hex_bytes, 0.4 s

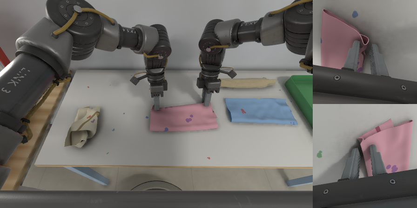R 217 543 391, 4 93 -37, 10 -37 -92, 20. L 1 543 371, 3 93 -38, -10 38 92, 20. Base. Head 0 55. Camera 567, 0 82 57, 100 0 0

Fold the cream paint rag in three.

8028076C1A617F77FEB9F8037F86CC5987F5804B9D800800800800800
